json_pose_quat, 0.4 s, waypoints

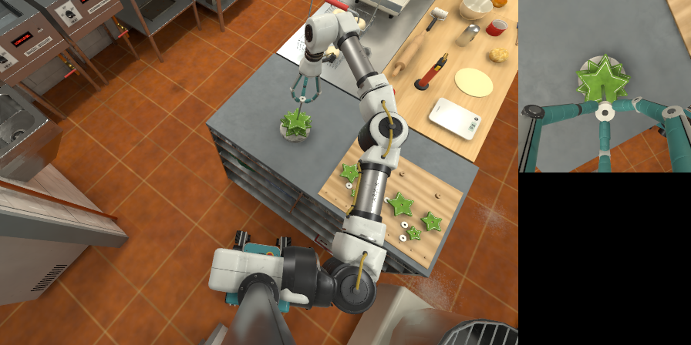R 691 -86 242, -4 0 -100, -100 2 4, 22, tips 0 -16 199, 15 9 199, -15 9 200. Base. Camera 46 3 1027, 36 5 -93, 14 -99 0
{"arm": {"position": [0.691, -0.086, 0.242], "rotation": [0.014, 0.701, -0.713, -0.014], "gripper": 0.022, "thumb": [0.000, -0.016, 0.199], "index": [0.015, 0.009, 0.199], "middle": [-0.015, 0.009, 0.200]}, "base": [0.000, 0.000, 0.000]}

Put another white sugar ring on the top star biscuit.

{"arm": {"position": [0.690, -0.086, 0.167], "gripper": 0.007, "thumb": [0.000, -0.011, 0.197], "index": [0.009, 0.005, 0.197], "middle": [-0.009, 0.005, 0.197]}}
